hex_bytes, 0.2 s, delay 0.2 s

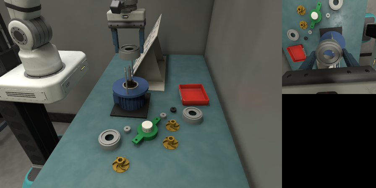R -46 223 586, 0 100 0, -99 0 13, 73. Base. Camera 491, -2 57 82, 100 3 0

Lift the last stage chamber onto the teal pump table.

9E573C9258008008006D3800800800
